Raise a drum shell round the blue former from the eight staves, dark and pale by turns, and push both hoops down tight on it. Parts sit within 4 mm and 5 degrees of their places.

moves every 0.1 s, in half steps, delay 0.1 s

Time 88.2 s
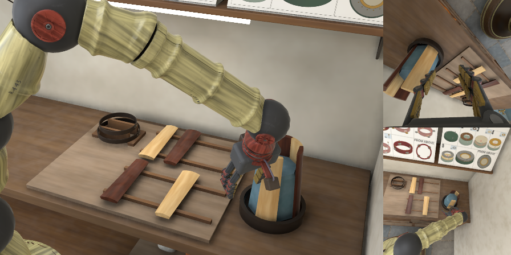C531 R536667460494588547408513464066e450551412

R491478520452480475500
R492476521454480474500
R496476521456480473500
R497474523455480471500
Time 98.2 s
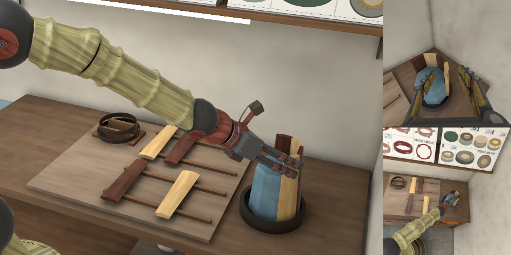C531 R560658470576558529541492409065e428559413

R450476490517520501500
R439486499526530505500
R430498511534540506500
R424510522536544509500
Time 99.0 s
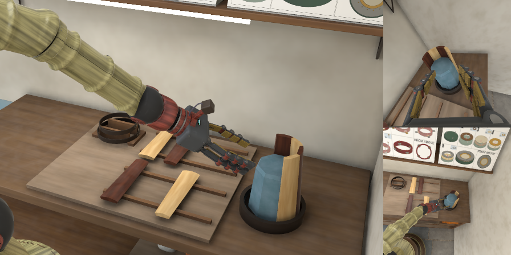C531 R533656474582556514496529404065e416551412

R422536544530548519500
R423534546527546521500
R423534546523548523500
R421536547520550523500
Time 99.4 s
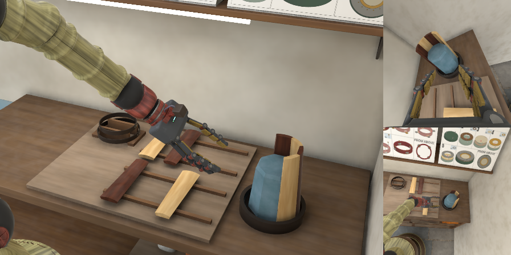C531 R517663483576565499461545420065e418550420

R420538550519550524500
R420538550515550526500
R419536548514552527500
R420536550512554528500
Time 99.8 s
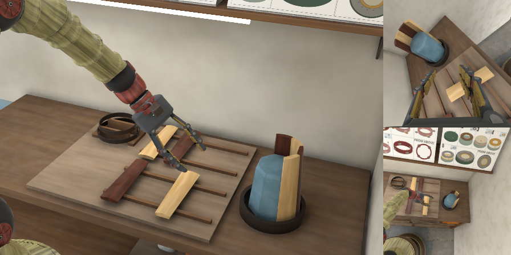C531 R501671494562577483429545446065e420552432

R418536551511554526500
R418536551509554527500
R417538549507554528500
R417538549508552530500
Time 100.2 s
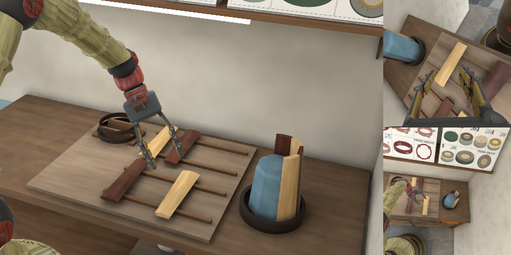C531 R484679504538588470408533481065e424557446

R416540547507552531500
R423542543507548531500
R433544535507544531500
R450542522505538525500
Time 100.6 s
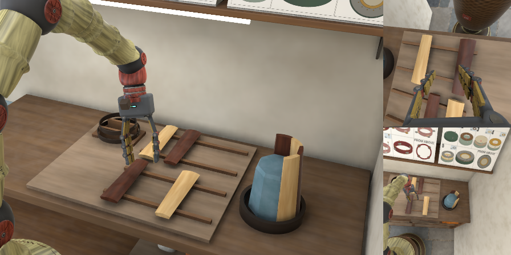C531 R469686513511593465402517513065e428563458

R469536511504530519500
R485522502503516512500
hold
R499498498
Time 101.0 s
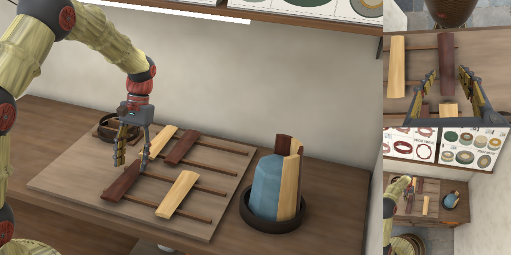C531 R460695518488594468407501537065e433568462

hold
hold
hold
R502498496
hold
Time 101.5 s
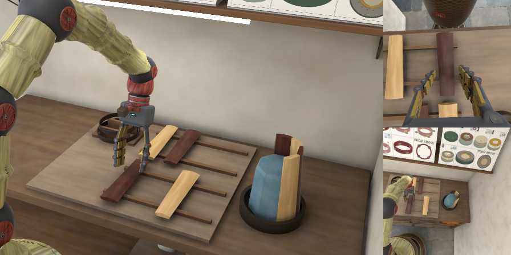C531 R460696518487594469407500537065e433568462

R502496496
hold
hold
hold
R500510496
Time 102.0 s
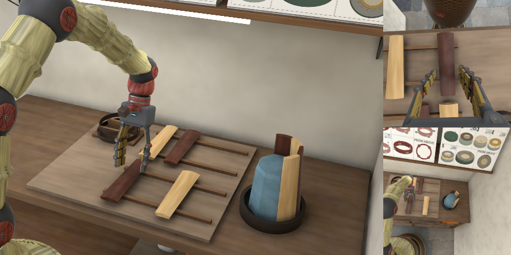C531 R460696518487594469407500537065e433568462

R501522495502500499500
R501526495
R501518497
R501508497
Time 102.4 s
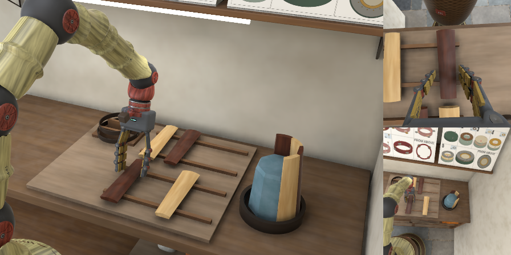C531 R460700517487594469407500537065e434569463

hold
hold
hold
R499498498
hold
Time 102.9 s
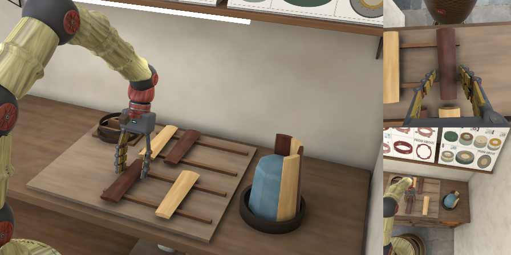C531 R460701517488594469407500537065e434570464

hold
R499496498
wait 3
R499496498500500500470
hold
hold
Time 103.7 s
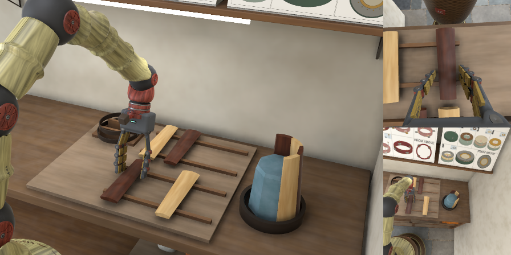C531 R460701517488594469407500537065e434570464

R500498496
hold
hold
hold
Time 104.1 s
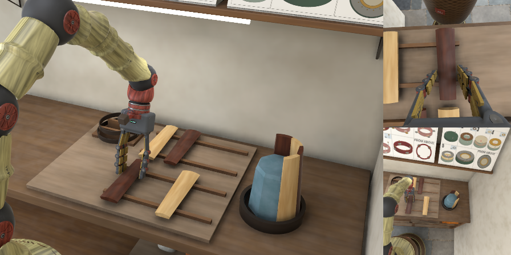C531 R460701517488594469407500537058e434570464

hold
hold
hold
R501488497
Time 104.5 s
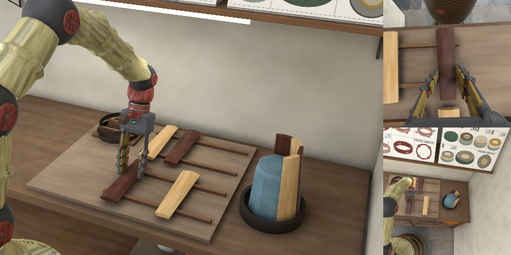C531 R460701517488594469407500537048e434570464

R501474497
R504458495503500505500
R511448491507500512500
R524442481511502519500
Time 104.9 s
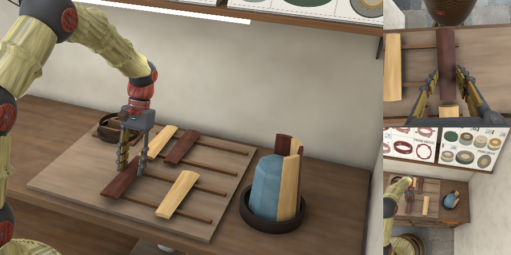C531 R460697517487594470407499537048e433568462

R540440469518506522500
R552442462525508522500
R559446458530508519500
R561450457533510513500
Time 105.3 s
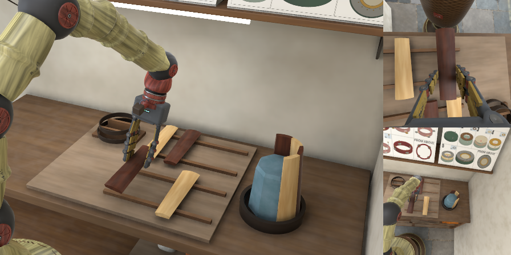C531 R468686512472595483410481539048e438562450

R561456454536510509500
R563458453538510505500
R565464452540510502500
R567466453540510497500
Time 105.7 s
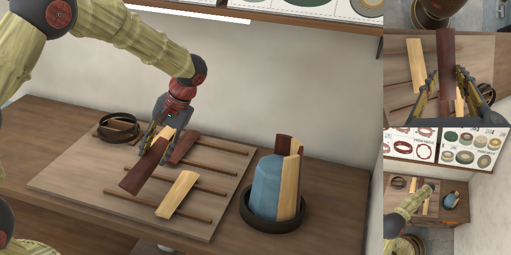C531 R481677503465593510415463537048e440556435

R569468452541510494500
R571470451542510489500
R573474450543510486500
R573474447541512483500
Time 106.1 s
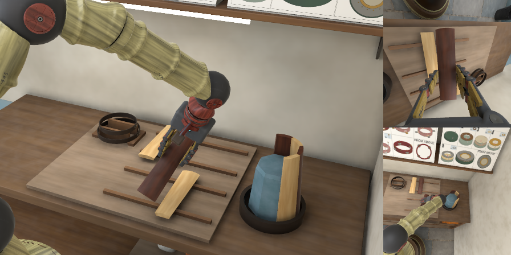C531 R495671493470586540416456531048e439553422

R575478446542512480500
R578480444540512477500
R581482445539514475500
R586484445537516471500
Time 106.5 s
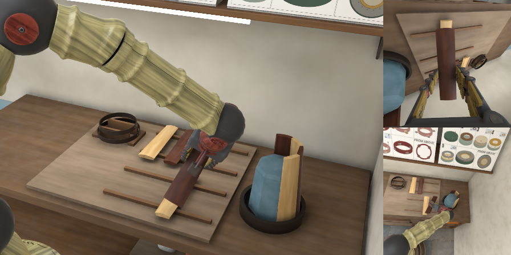C531 R511666482485573567412459525048e440554412

R586488442534516471500
R591494441530516468500
R594500442528518465500
R592506450522520463500
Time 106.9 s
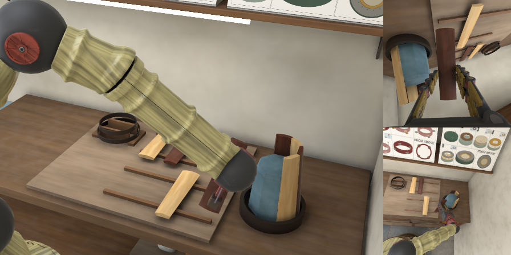C531 R530664470507555583408471526048e445559405

R584510462518520464500
R566512482512516465500
R543514502507510468500
R521508511501506478500
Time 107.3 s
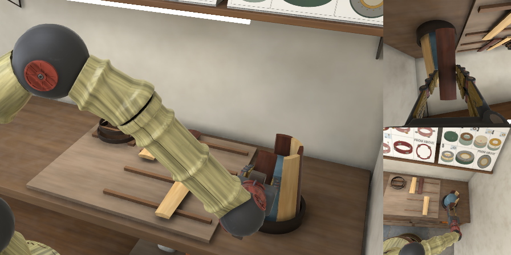C531 R548667461529538588407491535048e452567401

R505502509
R496496505501502497500
hold
R497496502
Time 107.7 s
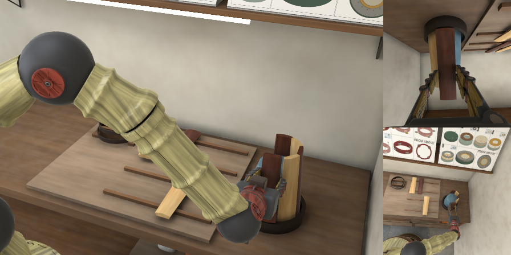C531 R551668463535535587407500538048e453569402

hold
hold
R497496502
R495494503
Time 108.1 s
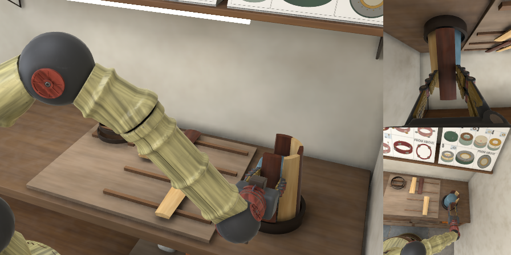C531 R551668463536534587407500538048e453569402

R495494503
hold
hold
hold
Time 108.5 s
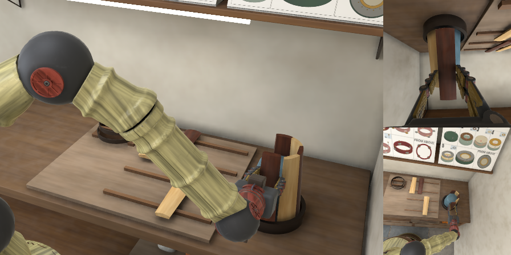C531 R551668463535534587407500538048e453569402

R504498507500498500500
R509500515
R510504517
R504508511502500499500
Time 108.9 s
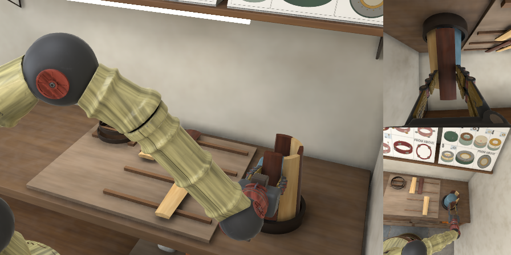C531 R553669465534534587407500537048e455570403

R499514505
R496518500
R497516499
R497512499
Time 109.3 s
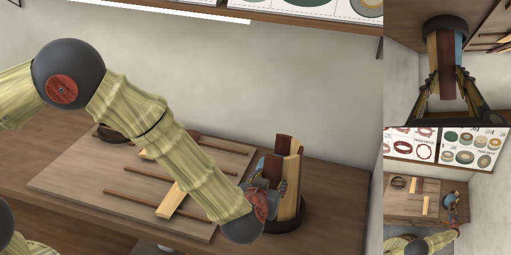C531 R553673466535534588407499537048e457572403

hold
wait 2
R496498500500500500518
hold
hold
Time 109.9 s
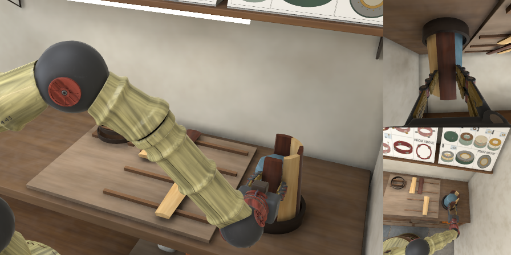C531 R553674466535534588407500537048e458573403

hold
hold
hold
hold
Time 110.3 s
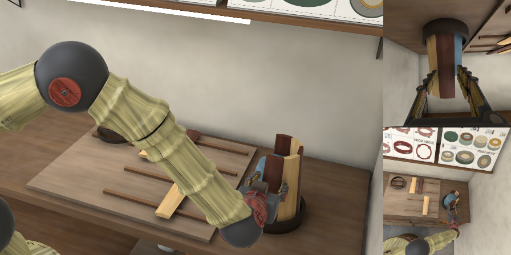C531 R553674466535534588407500537061e458573403

hold
R494492490
R488484472
R473484462495500503500
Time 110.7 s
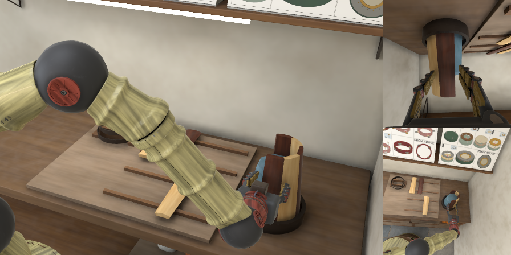C531 R552674465535534588407499537066e458573403

R457492467488500507500
R435508492477500512500
R416524522470500516500
R403534544466500518500
